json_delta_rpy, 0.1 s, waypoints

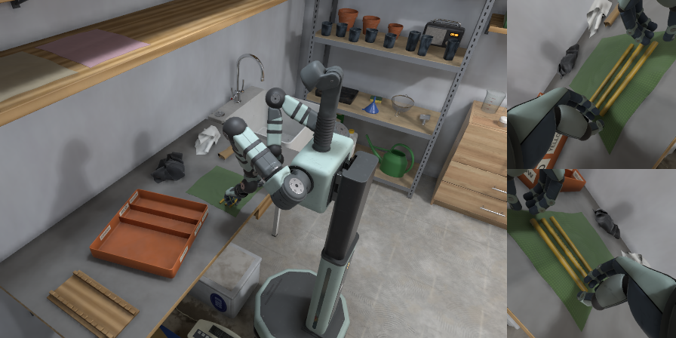R 386 -81 898, 3 2 -100, 99 11 3, 17, tips 13 25 105, 17 54 105, 4 54 105, -11 55 102. L 387 84 897, 0 -2 -100, -99 14 0, 9, tips 13 -30 103, 18 -51 104, 3 -52 105, -10 -54 102. Base. Camera -281 1060 2039, 40 -67 -62, -85 -53 3

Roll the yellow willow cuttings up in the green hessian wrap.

{"right": {"position": {"x": 0.5, "y": -0.3, "z": 0.8}, "grip": 0.20, "thumb": {"thumb_x": 0.0, "thumb_y": 0.3, "thumb_z": 0.0}, "index": {"index_x": 0.0, "index_y": -0.8, "index_z": -0.5}, "middle": {"middle_x": 0.0, "middle_y": -0.3, "middle_z": 0.0}, "ring": {"ring_x": 0.9, "ring_y": 0.4, "ring_z": 0.0}}, "left": {"position": {"x": 0.0, "y": -0.6, "z": -0.5}, "rotation": {"roll": 0.0, "pitch": -0.5, "yaw": 0.0}, "grip": 0.20, "thumb": {"thumb_x": -0.8, "thumb_y": 4.8, "thumb_z": 1.5}, "index": {"index_x": -0.2, "index_y": -3.0, "index_z": 0.7}, "middle": {"middle_x": 0.0, "middle_y": -1.8, "middle_z": 0.8}, "ring": {"ring_x": 0.0, "ring_y": -0.7, "ring_z": 0.0}}, "base": {"forward": 0.0, "left": -0.4, "turn_left": 0.0}}
